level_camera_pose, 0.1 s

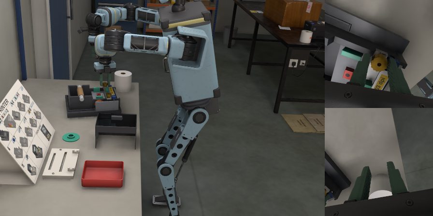R -355 758 2228, 0 100 0, 0 0 100, 30. L -261 849 2010, 1 100 0, 90 0 44, 32. Base. Camera 959, 3 44 90, 100 -7 0
R411690807500600500500500600030 L435712753501600500590500544032 B500500500

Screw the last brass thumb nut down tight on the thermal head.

L435712753501600500590500543000
